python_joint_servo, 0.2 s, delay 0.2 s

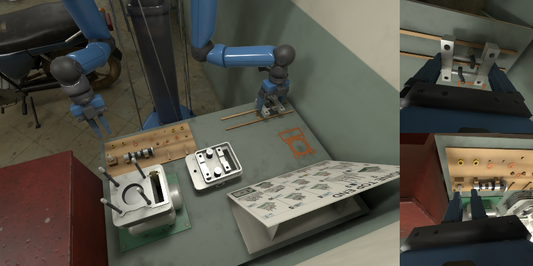R joints 5 -22 138 11 -95 -25, 367 -197 119, 39 16 -91, -38 92 0, 21. L joints 56 -9 119 6 -104 -44, 273 462 47, 13 3 -99, -18 98 0, 91. Torso joints 666. Base. Camera 803 72 714, -54 9 -84, 15 99 1
right.servo_j([0.090, -0.376, 2.414, 0.200, -1.649, -0.428])
right.gripper.move(0.021)
left.servo_j([0.975, -0.161, 2.070, 0.098, -1.808, -0.771])
left.gripper.move(0.091)
torso.move(0.666)
base.move(0.000, 0.000, 0.000)

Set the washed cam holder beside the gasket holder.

right.servo_j([0.091, -0.376, 2.414, 0.201, -1.649, -0.429])
left.servo_j([0.976, -0.171, 2.017, 0.098, -1.747, -0.778])
left.gripper.move(0.081)
